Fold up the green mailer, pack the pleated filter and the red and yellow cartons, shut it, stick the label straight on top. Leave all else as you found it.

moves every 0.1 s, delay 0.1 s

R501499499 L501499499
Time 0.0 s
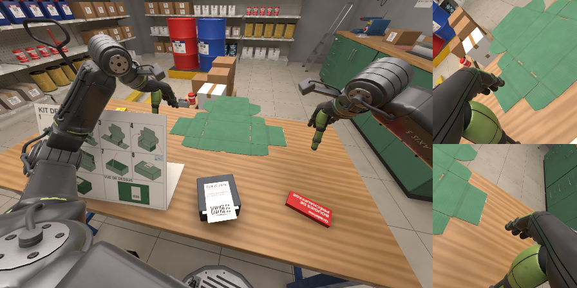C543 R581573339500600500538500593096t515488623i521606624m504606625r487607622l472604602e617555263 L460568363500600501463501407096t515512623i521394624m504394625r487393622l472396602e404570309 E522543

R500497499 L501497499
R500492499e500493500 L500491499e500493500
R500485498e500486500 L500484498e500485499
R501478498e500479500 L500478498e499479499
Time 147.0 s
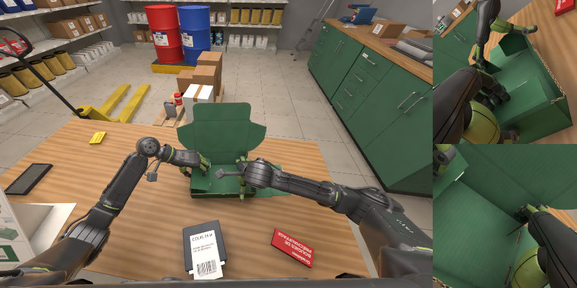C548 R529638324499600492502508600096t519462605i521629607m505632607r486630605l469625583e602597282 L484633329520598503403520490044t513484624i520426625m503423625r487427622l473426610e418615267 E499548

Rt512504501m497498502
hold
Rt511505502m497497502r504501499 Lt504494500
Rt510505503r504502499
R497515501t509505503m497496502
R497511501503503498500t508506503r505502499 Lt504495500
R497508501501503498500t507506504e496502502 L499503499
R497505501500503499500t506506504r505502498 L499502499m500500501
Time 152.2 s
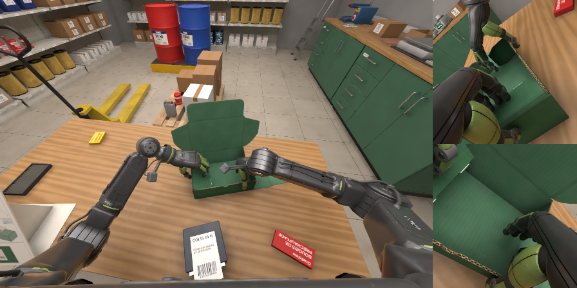C548 R531638325502598483487518598078t515507626i521597626m504602625r487603621l472602603e605593283 L485633328520598502402520490044t515483625i521426626m504423625r487429621l473427610e418615266 E499548

Rt500483497m500504500r500505500l500503498
Rt500475491i500514493m500512495r500513495l501509494
Rt500482492i500511494
Rt500490495
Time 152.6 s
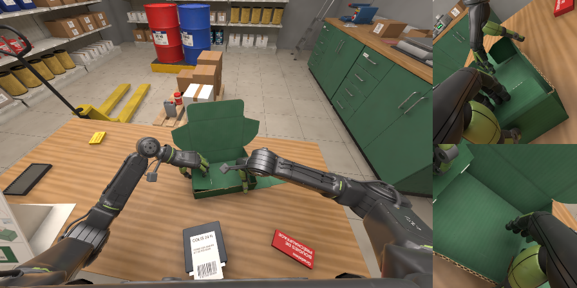C548 R531638325502598483487518598096t515483621i521609622m504612622r487613618l473606601e605593283 L485633328520598501402520490044t515483625i521426626m504423625r487429621l473427610e418615266 E499548

Rt500498498l499504497
Rl499503497
R500489499
R501478499
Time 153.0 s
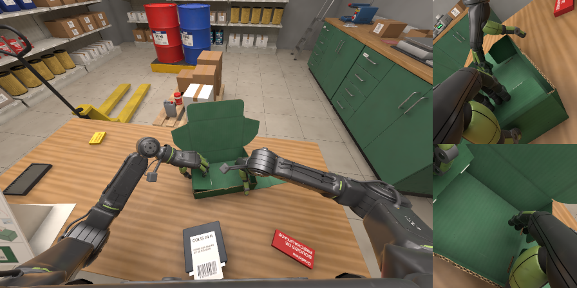C548 R531637325503598482487518598096t515479618i521615619m504616620r487617616l473611597e605593283 L485633328520598501402520490044t515483625i521426626m504423625r487429621l473427610e418615265 E499548

R501482499
hold
hold
R500496499 L500498499501500499500
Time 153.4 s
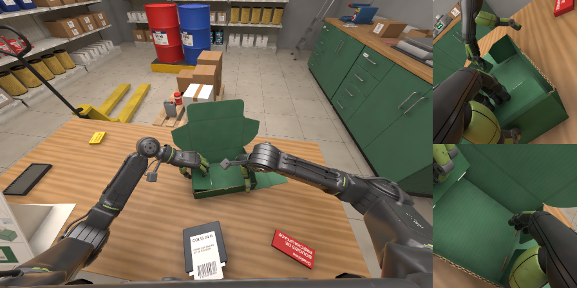C548 R531632325502598483487517598096t515478618i521615619m504616620r487617616l473610598e605591284 L485633328520598501402520490044t515483625i521426626m504423625r487429621l473427610e418615266 E499548

R500493500501501500500t500497499i500506496m500506496r500506496l499506495 L499497499501501498500
R503490503504505500500t500489493i500513489m500513489r501510492l497515485
R506489505507509500500t498487490i500513489m500513489
R509494507509511500500t499490491i500509492r500508493
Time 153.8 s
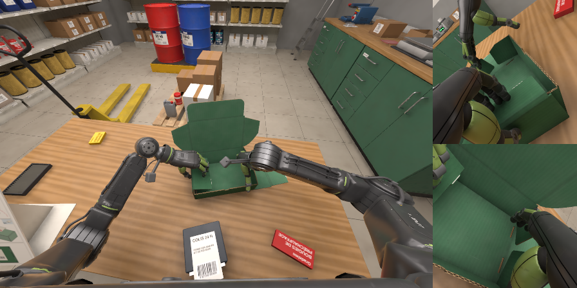C548 R532629326502599486492514599096t515471614i521624612m504625613r488624611l471620589e605591284 L485632328521598502403522491044t515484625i521426626m504423625r487429621l473427610e418615265 E499548

R509501507510512500500t501496495r500506495
R509505507510512500500t501498497
R508505507509511500500
R505503504505507500500
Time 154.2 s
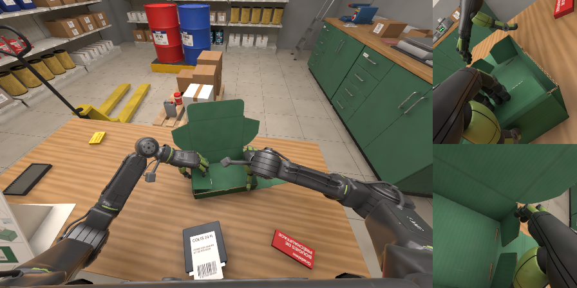C548 R536630331500600501509499600096t515464606i521630607m504630608r488631605l469625583e605593282 L485632328521598502403522491044t515484625i521426626m504423625r487429621l473427610e418615265 E499548

R501501501502503500500
hold
hold
hold
R501499499499499500500
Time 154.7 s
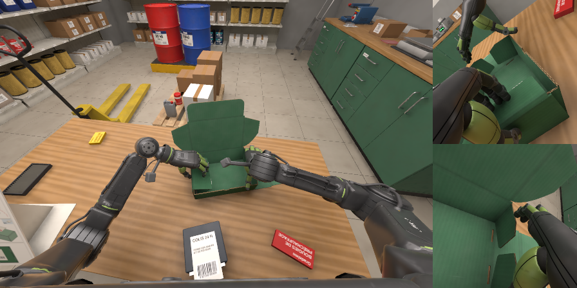C548 R536630332501600504514496599096t515464606i521630607m504630608r488631604l469625583e605594281 L485632328521598502403522491044t515484625i521426626m504423625r487429621l473427610e418615265 E499548

R502501500498498500500
R503503501498497500500
R502504500
R501504499
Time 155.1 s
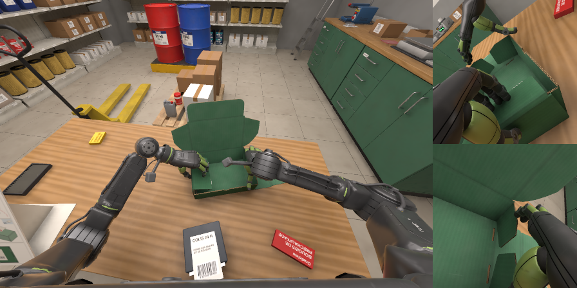C548 R537631332500600501511499599096t515464606i521630607m504630608r488631604l469625583e606593281 L485632328521598502403522491044t515484625i521426626m504423625r487429621l473427610e418615265 E499548

R500504499
R500504499
R499503499
R500503499
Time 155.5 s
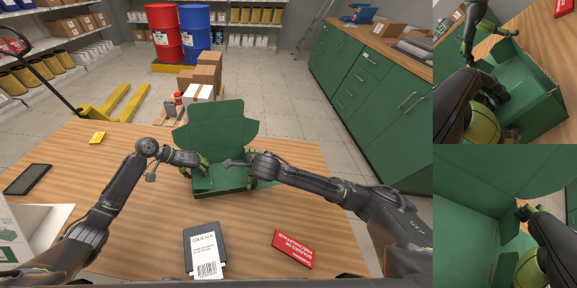C548 R537634332500600501511499599096t515464606i521630607m504630608r488631604l469625583e606594280 L485632328521598502403522491044t515484625i521426626m504423625r487429621l473427610e418615265 E499548

R500503499
R500502499
R500502499
R500502499
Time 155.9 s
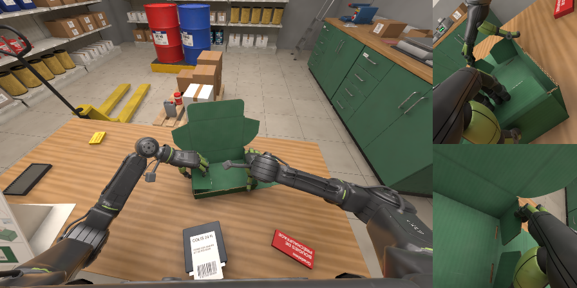C548 R537635332500600501511499599096t515464606i521630607m504631608r488631604l469625583e606595280 L485632328521598502403522491044t515484625i521426626m504423625r487429621l473427610e418615265 E499548

hold
Rt500500501
R500499499
hold
Rt501501501
Rm500499501
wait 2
R501499499
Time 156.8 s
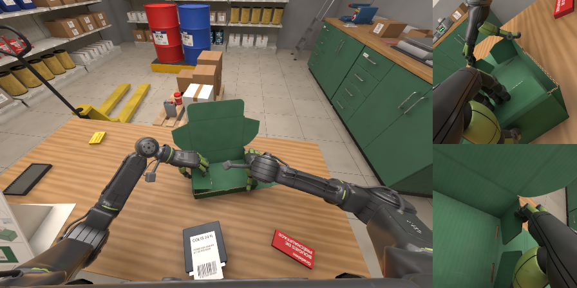C548 R537635332500600501511499599096t515464606i521630607m504630608r488631604l469625583e606595280 L485632328521598502403522491044t515484625i521426626m504423625r487429621l473427610e418615265 E499548

R503498499501501501500
R504497500t500501500
R505497501502501500500t500500499
R504497502t499500500 Li500501500
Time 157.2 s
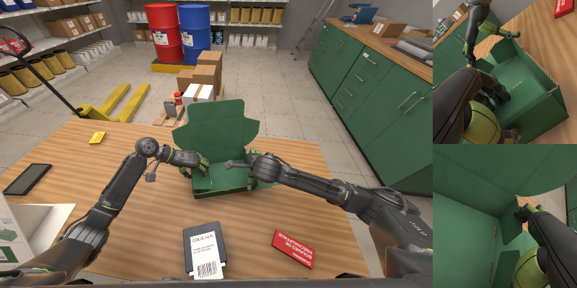C548 R538635332500600502512498599096t516464606i522629607m504630609r488631604l469625583e607594279 L485632328521598502403522491044t515483625i521425626m504423625r487429621l473427610e418615265 E499548

R504498501t499500500
R502499500500501500500m501501499
R499500499500502500500
R497500498499505500500i498502499
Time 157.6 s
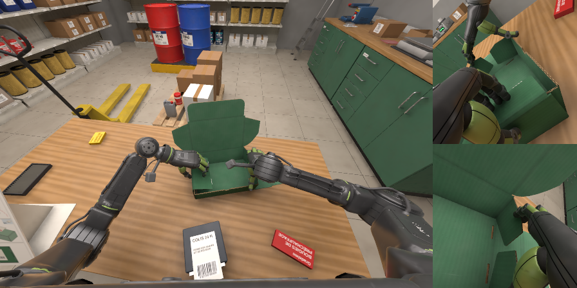C548 R540635333500600502513498599096t515463606i522629607m503630608r488631604l469625583e608594278 L485632328521598502403522491044t515483625i521425626m504423625r487429621l473427610e418615265 E499548

R496500497499507500500
R497500497
Rm501498501
Rt501501501
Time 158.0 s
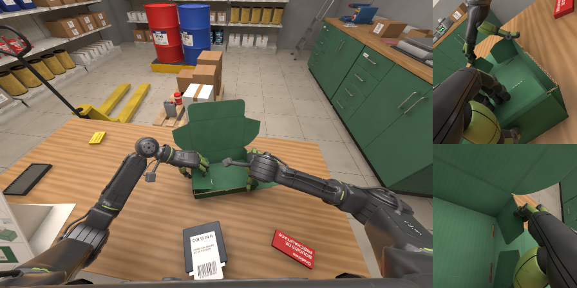C548 R538635332500600501519499598096t514463606i522630607m503632607r488631604l469625583e605596280 L485632328521598502403522491044t515483625i521425626m504423625r487429621l473427610e418615265 E499548

Ri497500500
Rm502497502
hold
Rt502501501i496500500
R500498498500497500500i496500499m502497501
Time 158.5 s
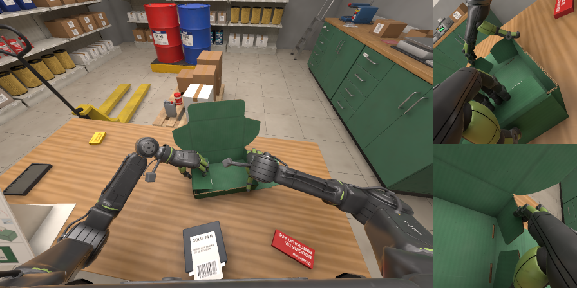C548 R538635332500600501519499598096t514464606i522630607m504632608r488631604l469625583e605596280 L485632328521598502403522491044t515483625i521425626m504423625r487429621l473427610e418615265 E499548

R500495497500494500500
R499492498502494500500t501500500m502497501
R498490499503495500500t500499500i497502499
R496492499502496499500t499499499
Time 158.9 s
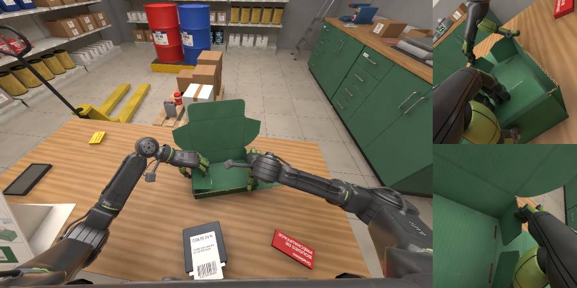C548 R538633331500600502512498599096t516464607i520629607m504629609r488631604l469625583e607594279 L485632328521598502403522491044t515483625i521425626m504423625r487429621l473427610e418615265 E499548

R495495499501497500500m502500500
R496497499i499502498
hold
Rm502501500
